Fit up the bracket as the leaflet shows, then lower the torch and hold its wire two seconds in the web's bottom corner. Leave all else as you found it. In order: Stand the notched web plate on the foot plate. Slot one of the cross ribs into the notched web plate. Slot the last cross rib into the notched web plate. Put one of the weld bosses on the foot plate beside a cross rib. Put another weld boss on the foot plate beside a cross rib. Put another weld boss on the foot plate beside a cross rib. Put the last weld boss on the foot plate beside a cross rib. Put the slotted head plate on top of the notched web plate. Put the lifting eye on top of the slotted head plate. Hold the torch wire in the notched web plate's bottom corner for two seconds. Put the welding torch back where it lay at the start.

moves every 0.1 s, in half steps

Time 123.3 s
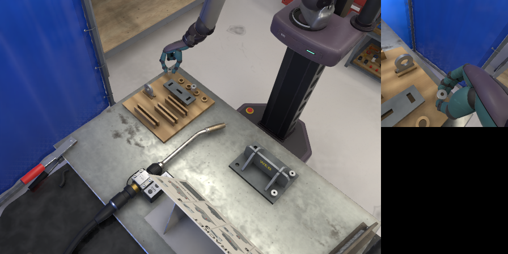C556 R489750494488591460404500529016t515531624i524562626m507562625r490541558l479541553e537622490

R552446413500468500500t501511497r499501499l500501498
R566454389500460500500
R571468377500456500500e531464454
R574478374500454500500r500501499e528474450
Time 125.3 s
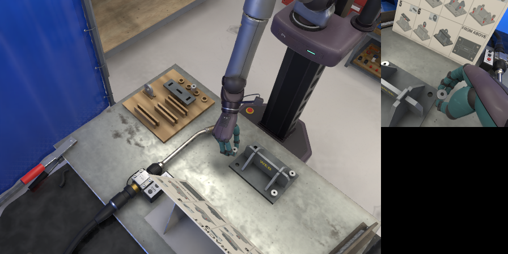C556 R547748395534591477443501418016t515531624i524562626m507562625r490542556l478541551e556617452

R533542442500478500500
R519530470
R508514489498496500500
hold
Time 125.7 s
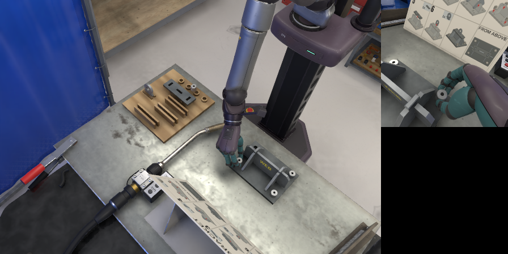C556 R550753389536591479448501414016t515531624i524562626m507562625r490542556l478541551e555623448

hold
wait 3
R499498504
R499498506
hold
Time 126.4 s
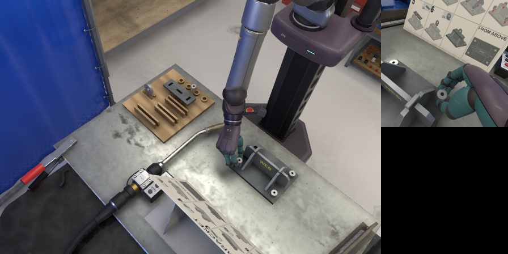C556 R550753389536591479448500414016t515531624i524562626m507562625r490542556l478541551e555623448

hold
hold
hold
R502502502499500504500
R502506502501500508500
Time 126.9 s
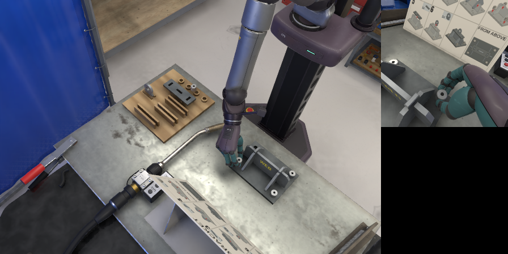C556 R550753390535591479448500414016t515531624i524562626m507562625r490542556l478541551e555623448

R502508502500500510500
R502506502t502511497m499494498r500501500
R500504502
R500504502
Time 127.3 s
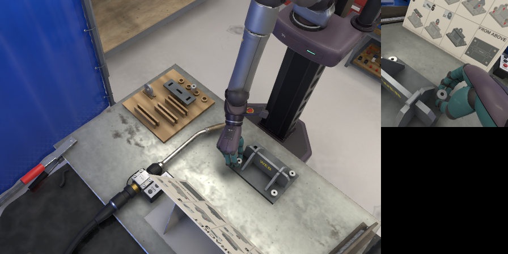C556 R550755390531593479448498414016t516531624i524562626m506561625r490543556l478541551e557623445

R500506502
R500508502
R502508502
R502508502
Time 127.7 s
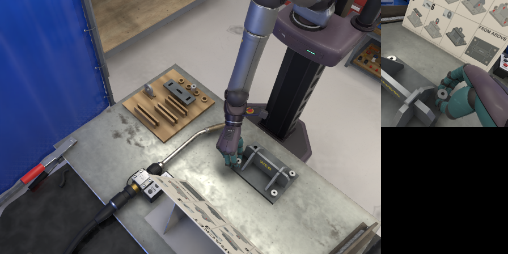C556 R550755390531593479448498414015t516531624i524562626m506561625r490543556l478541551e557624445

hold
hold
hold
R502496502
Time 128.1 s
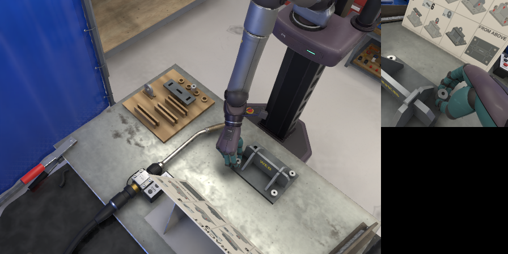C556 R550756390531593479448498414015t516531624i524562626m506561625r490543556l478541551e557625445

R502490502500500502500t500510497m500496498
R502490502499500506500
R504492501500500510500
R504494501500500512500
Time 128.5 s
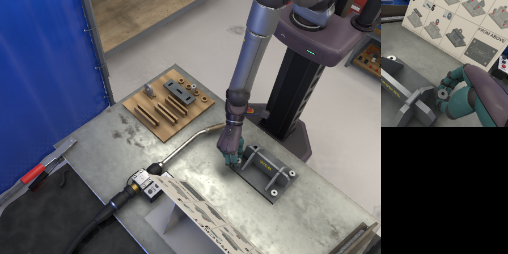C556 R550755390528594479448496414015t516531624i524562626m506561624r490543556l478541551e558623444

R504496501500500514500
R504498503500500514500
R503498505500500514500
hold
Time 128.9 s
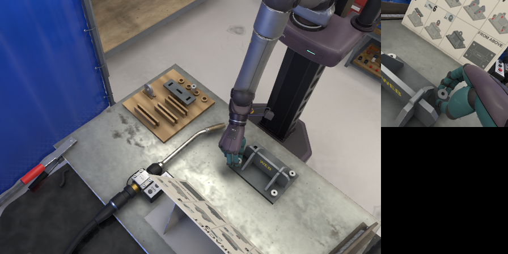C556 R550754390521596479449492414015t516531624i524562626m506561624r490543556l478541551e563623440

R502498502
hold
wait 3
R502500502502500498500
Rt499510497
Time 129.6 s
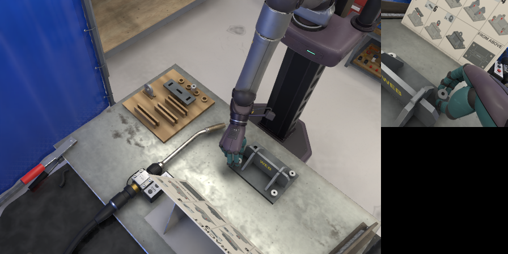C556 R550755390520596479449492414015t516531624i524562626m506561624r490543556l478541551e565622439

R500502502
R500502502
R500504502
R500506502
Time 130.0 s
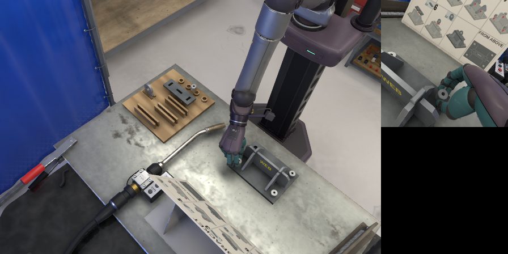C556 R550755390520596480449493414015t515531624i524562626m506561624r490543556l478541551e564623439

R500508502
R500508502
hold
hold
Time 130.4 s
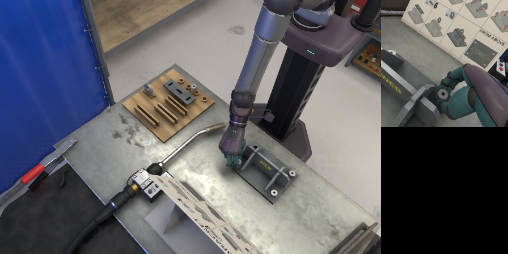C556 R550757389520596480449493414015t515531624i524562626m506561624r490543556l478541551e564624439

hold
R500502502t501508498i499495498m500497499
R500504502t500503500i500498500m500499500
Rt500499500i500501500m500501500
R502502502t500497500i500503500m500503500
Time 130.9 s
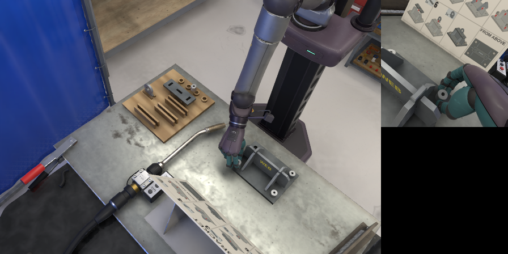C556 R550757389520596480449493414017t514530624i524563626m505562625r490543556l478541551e564625438

Rt500496500i500505500m500505500
Rt500496500
hold
Rt500497500
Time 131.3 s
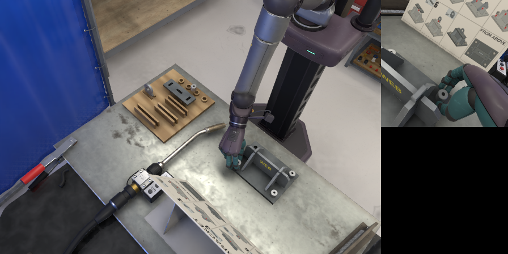C556 R550757389520596480449493414025t515527624i524568626m506567625r490543556l478541551e564625438

R496482514500504500500t500497500
R487448532498512500500t500496500
R475424557498524500500t500493500i500506499m500506500r500499504l501498502
R467426584496536497500t500495500l500498505e516430539
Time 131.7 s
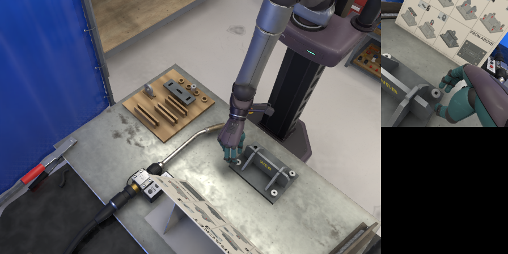C556 R548750394519596478442493419033t514522624i524571625m506570625r490542558l479540552e565619441

R460444601497546495500i500505500r500497504l500498505
R457460609497550495500m501502500r500499505
R455468610497552495500r500499505
R455474610497550495500r500501503l501500502
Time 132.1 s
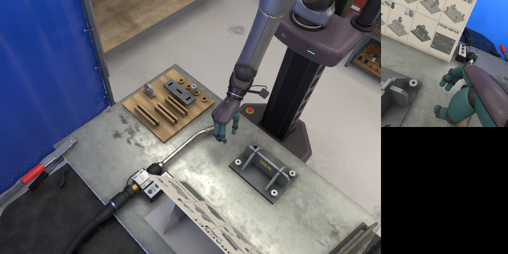C556 R541743411514595472422493437038t514520624i524574626m506573625r490540564l478539557e566611447

R454478612497550495500r500500502
R454482612497550495500
R454484612497552495500l500500502
R457486611497552495500
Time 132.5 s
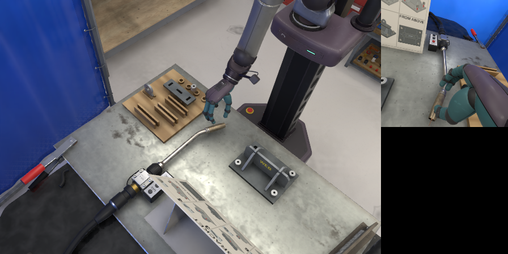C556 R533740428508594466408494462039t514520624i524574626m507573625r490540566l479539559e563608453

R457488611496552497500e484492528
R457492611496550497500e480496527
R457494611496550497500e480498527
R457496611497550495500
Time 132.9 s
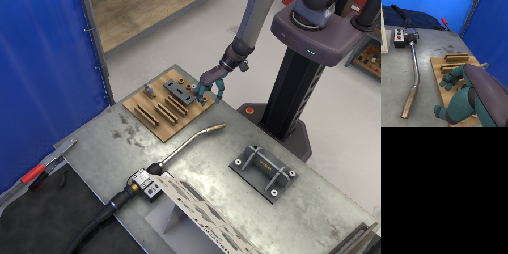C556 R525739446500593463401496489039t514520624i524574626m507573625r490540566l479539560e560607458

R457500611497552495500
R457502611497552495500
R457508611499552496500
R455516608499552496500
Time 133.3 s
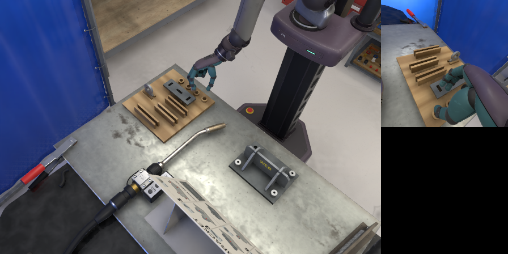C556 R519739461493592463401498514039t514520624i524574626m507573625r490540566l479539560e556607464

R461528595499544496500
R471538572498534498500
R483538546498520498500
R492526523
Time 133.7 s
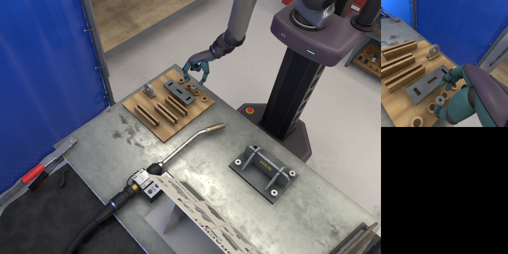C556 R513745474487592464406501535039t514520624i524574626m507573625r490540566l479539560e550613467

R498512510500504500500
hold
hold
hold
hold
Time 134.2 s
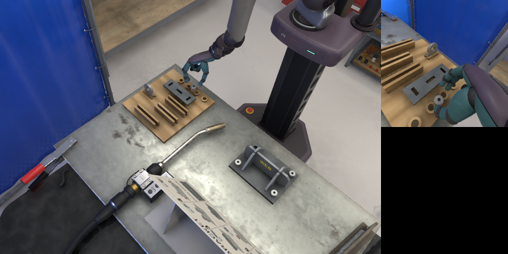C556 R513746475486592464407500536039t514520624i524574626m507573625r490540566l479539560e548614467

R502498500
R502498498
hold
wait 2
R502520500i500499500
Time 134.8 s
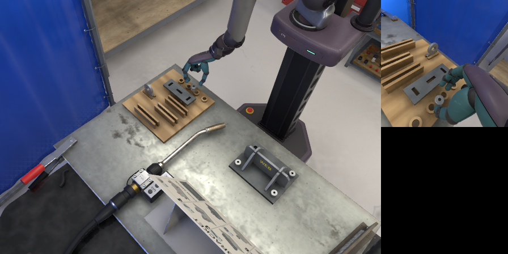C556 R513746475486592464407500536039t514520624i524574626m507573625r490540566l479539560e548614467

R502538500t501504500i499497500m500498500l500500499
R502546500t501502501l501500500
R502540502t501503500
R502524502t500503500i500495500m500496500
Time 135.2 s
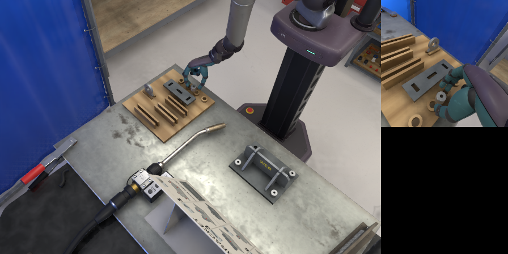C556 R513752475486592464407500536034t515522624i523571625m506571625r490540566l479539559e545620466

R502514502t500504500i500495500m500496500
Ri500495500m500496500
Rt500504500i500495500m500496500
Rt500504500i500495500m500496500
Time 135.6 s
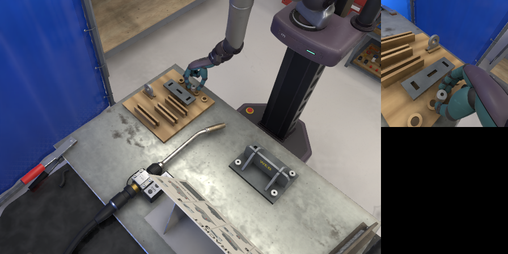C556 R513754475486592464407500536024t515527624i523565626m506566625r490540566l479539559e544622466

Rt500504500i500494500m500496500
Rt500504500i500494500m500501500
Rt500502499i500498499m500499499
Rt500506498i499497498m500497499r500500499l500501499
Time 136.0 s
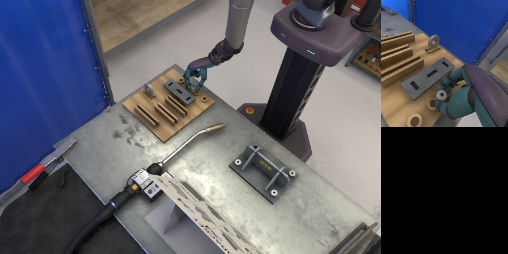C556 R513754475486592464407500536020t515529625i524562626m507565625r490540566l479539559e544622466

Rt501511497i499495498m500495499r500500497l500500497
Ri499494498m499494498
Ri499493498r500500497l501500497
Rt502508498i499492498r500500497
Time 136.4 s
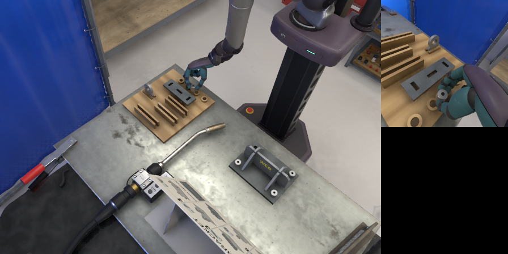C556 R513754475486592464407500536017t514532624i524563626m506565625r490540563l479539557e544622466

Rm500494498r500500497l501501498
R504492501r500500497l500500498
R504482501l500500498
R514464488500496500500t503508498r500501497l500500498e524464491
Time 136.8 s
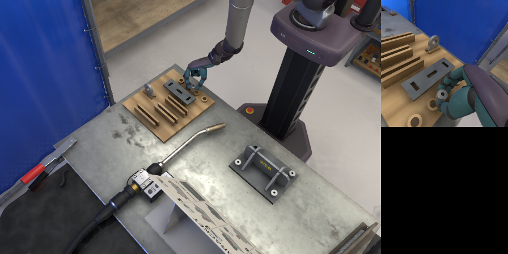C556 R513753475486592464407500536016t514531624i524562626m506563625r491540559l479539554e544622466

R532446464500488500500t503510498i498491497l500501498e543446482
R552442439500480500500t502508498i498492498m500498500
R569450418500474502500t502507498i499493498m500499500r499501499l500501499
R581464405500472502500
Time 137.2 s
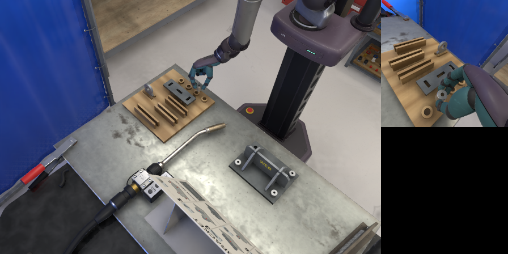C556 R519745467489592463404500528016t515530624i524562626m506562625r490541557l479541552e552613462

R586476398500470500500t502509498r499501499l500501499
R587484396500468500500t502510497i498493497m500498499r500501499
R586490398500468500500t502511497i498492497m500497499
R586494398500468500500r500501500
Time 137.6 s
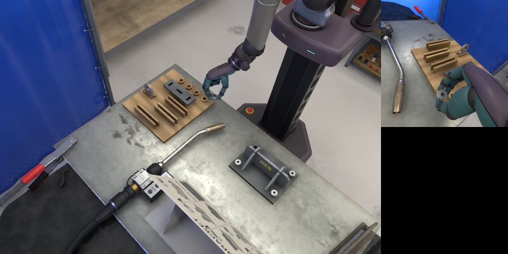C556 R533742450495592462401500512016t515531624i524562625m506562625r490542556l478542551e561610453

R587498396500468500500
R589502396500468500500e566502437
R589506396500468502500e566506439
R589510396500468502500e566510441
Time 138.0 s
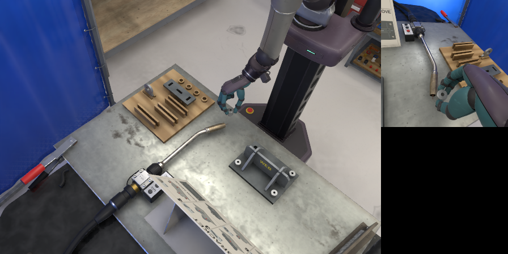C556 R547742433502593462400499494016t515531624i524562625m506562625r490543556l478542551e571610444

R586514398500468500500e562512449
R586520398500468500500e560518449
R584528400500470500500
R574538412500474500500
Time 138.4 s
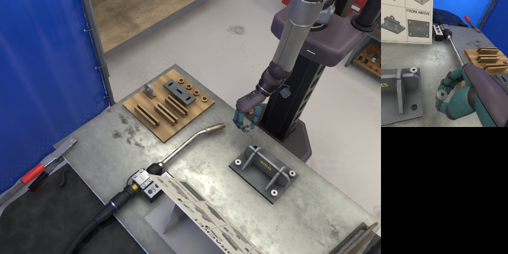C556 R560745419507593463402499479016t515531624i524562625m506562625r490543556l478542551e581612435

R556548436500480500500
R536546461500486500500
R517530482
hold
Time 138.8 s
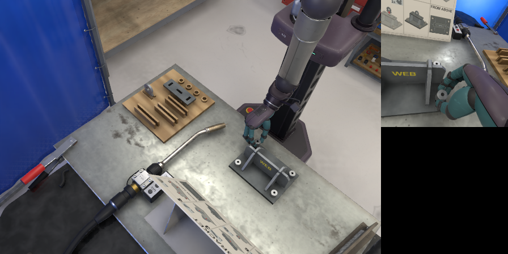C556 R569753408511593465405499468016t515531624i524562625m506562625r490543556l478542551e585619429

R502502500
hold
hold
R500502502504500503500
R500504502508500503500
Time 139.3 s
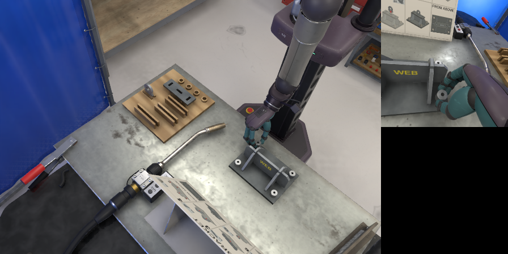C556 R569753407511593464405499467016t515531624i524562625m506562625r490543556l478542551e585620428

R500504502511500506500
R500504500511500506500
R498504500
R498504502506500503500
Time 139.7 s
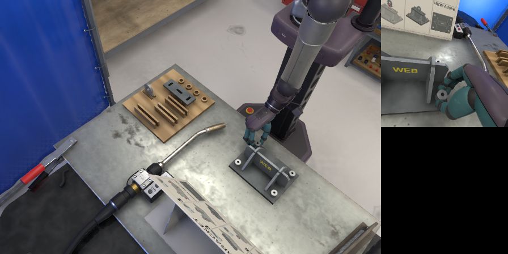C556 R569754407508595470406498467016t515531624i524562625m506562625r490543556l478542551e589620427

R499504504
R499504504
R500506502
R500510502
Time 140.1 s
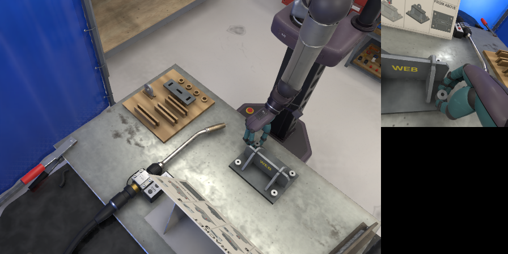C556 R569755408508596472406498467016t515531624i524562625m506562625r490543556l478542551e589620426

hold
hold
hold
hold
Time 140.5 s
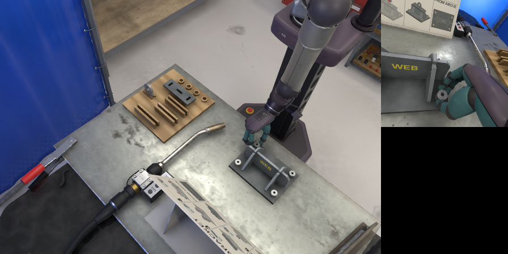C556 R569756408508596472406498467016t515531624i524562625m506562625r490543556l478542551e589622426

hold
R500502502t502508498i499493498m500498499
R500504502t501503499i500497499m500499499
Rt500499500i500501500m500501500
R500502502t500497500i500503500m500503500
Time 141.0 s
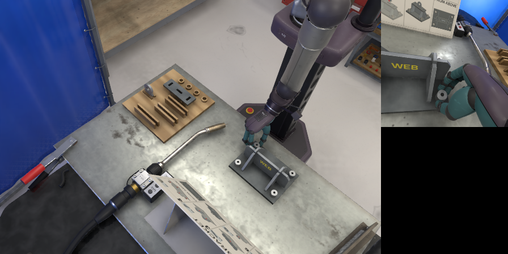C556 R569757407508596472406498467018t515529624i524563626m506562624r490543556l478542551e589622425

Rt500496500i500505500m500505500
Ri500504500m500504500
Ri500504500m500503501r500499502l500499501
Rm500502501r500497504l500499503
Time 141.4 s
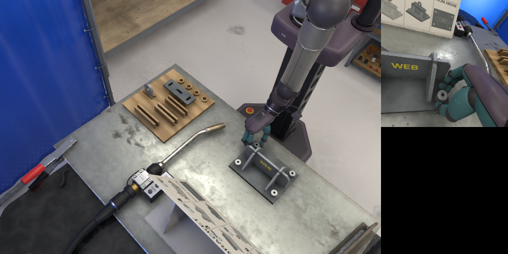C556 R569757407508596471406498467027t515526624i524568625m506567625r490542557l478541551e589622425

Rr500498506l501498506
Rr500500504l501499505
R501500504m500501500r500501503l500499504
Rr500500502l500500502
Rm500501500
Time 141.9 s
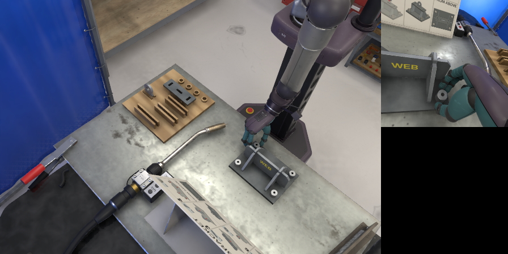C556 R569757408508596472406498467028t515525624i524569625m506568625r490541563l478539557e589623425

R499500504
Rr500500501
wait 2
R485464516500498500500m500501501
R469434530502494500500t500493500i500506500m500508501
R442420552506490503500t500482500i500517500m500518500r500500501l500500501
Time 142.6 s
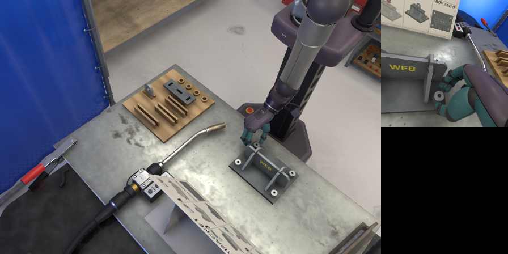C556 R567754409508596472406498466031t515524624i524570625m507571626r490541565l478539558e588619428

R422432571508486503500
R408450585509484505500m500509499
R401462590511484506500m500502500
R401470592511482506500
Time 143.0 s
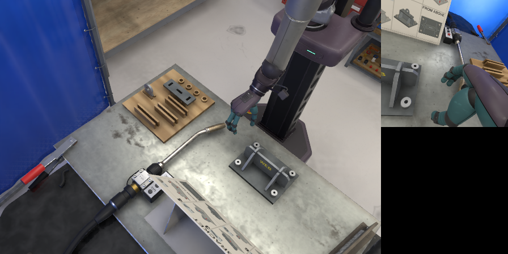C556 R554744421507597477409497459063t515508624i524585625m507586625r490541565l478539559e578608440

R401476594511482506500
R399480594511482506500
R396484595511482506500l501500501e437484581
R397486593511482506500
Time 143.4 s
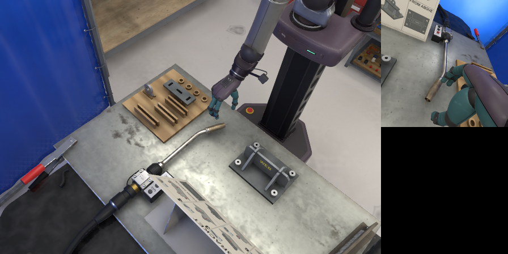C556 R537741436506599484414497449063t515507624i524585625m507586625r490541566l479539559e567605453

R398488596511482506500
R399492594511482506500
R396494595511482506500
R397500593511482506500
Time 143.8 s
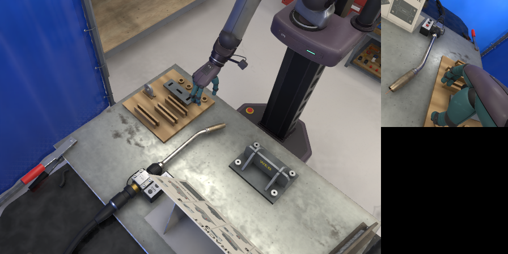C556 R521739451504599491419498441063t515507624i524585625m507586625r490541566l479539560e558604466

R399506594511482506500e449518567
R401516592511484506500
R405524589511484506500
R427534568507488505500
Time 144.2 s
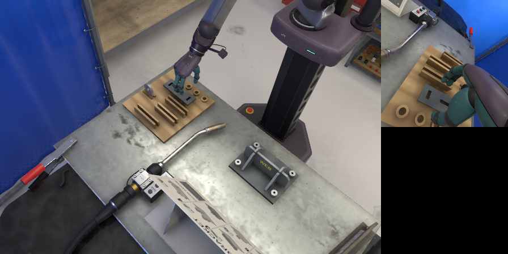C556 R506741464502600497425500434063t515507624i524585625m507586625r490541566l479539560e549608477

R453540545505492505500
R478532523
R493518509502498502500
hold
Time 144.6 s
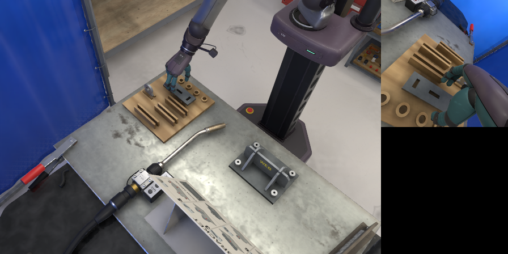C556 R498747471500600500428500431063t515507624i524585625m507586625r490541566l479539560e544613479

hold
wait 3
R504498501
R504498499
hold
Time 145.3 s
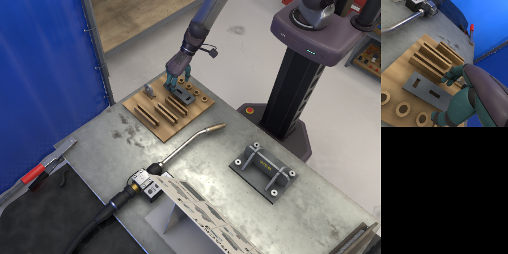C556 R498747471500600500428500430063t515507624i524585625m507586625r490541566l479539560e544614479

hold
hold
hold
R502512500
R502526500
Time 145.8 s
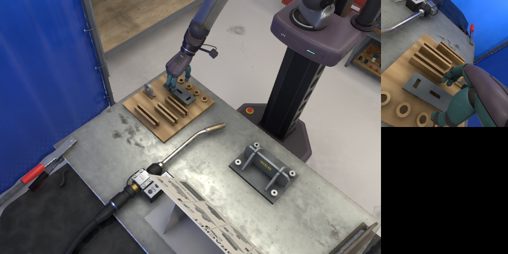C556 R498747471500600500428500430063t515507624i524585625m507586625r490541566l479539560e544614479

R502538500
R502538500
R502532500
R502524500t500506500i500495500m500495500
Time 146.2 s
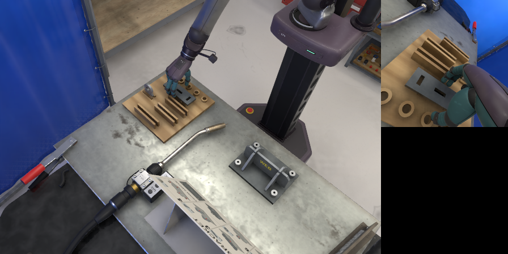C556 R498753471500600500428500431062t515507624i524585625m506585625r490541566l479539560e541619478

R502516500m500495500
R504514501t500506500i500495500m500495500
Rt500505500i500501500m501501500
hold
